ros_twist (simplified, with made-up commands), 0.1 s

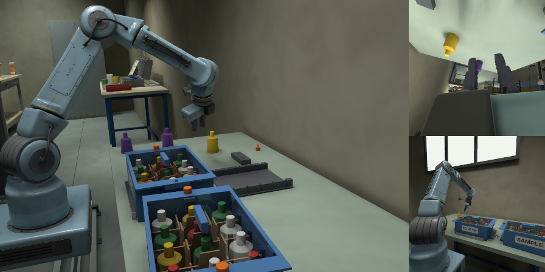R 569 140 151, 5 40 -92, -86 -45 -24, 28. Base. Camera 252 -959 401, 28 93 -25, 95 -30 -4

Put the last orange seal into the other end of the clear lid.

twist: {linear: {x: 0.211, y: 0.075, z: -0.059}, angular: {x: -0.69, y: -0.45, z: 0.54}}
gripper: {position: 0.028}
cmd_vel: {linear: {x: 0.000, y: 0.000}, angular: {z: 0.00}}
